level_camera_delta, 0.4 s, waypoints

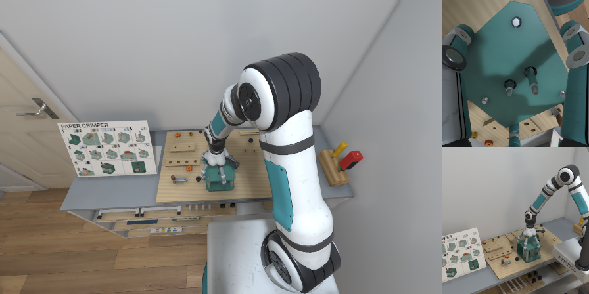R -17 769 443, 0 100 0, -100 0 -5, 153, tips 0 -89 146, 89 -29 145, 50 65 148, -50 65 148, -89 -29 145. Base. Camera 905, 0 81 59, 100 0 0

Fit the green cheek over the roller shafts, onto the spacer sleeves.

R504500500500501500484t500530506i500500500m503481501r497479502l499501500 B500500500
